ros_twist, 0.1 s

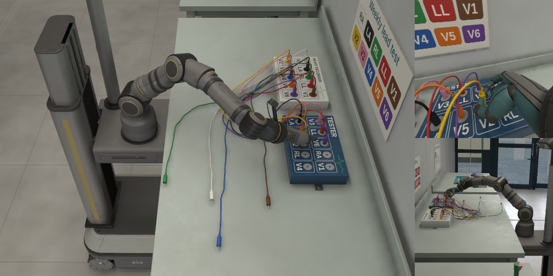R 619 -226 929, 43 64 -63, 83 -55 0, 2, tips 16 28 90, 17 49 91, 5 37 53. Base. Camera 332 -1189 1917, -1 69 -72, 100 1 -1

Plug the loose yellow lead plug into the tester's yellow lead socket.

twist: {linear: {x: 0.002, y: 0.001, z: -0.009}, angular: {x: 0.00, y: 0.00, z: 0.00}}
gripper: {position: 0.000}
thumb: {thumb_x: 0.000, thumb_y: 0.000, thumb_z: 0.000}
index: {index_x: 0.000, index_y: 0.000, index_z: 0.000}
middle: {middle_x: 0.000, middle_y: 0.000, middle_z: 0.000}
cmd_vel: {linear: {x: 0.000, y: 0.000}, angular: {z: 0.00}}
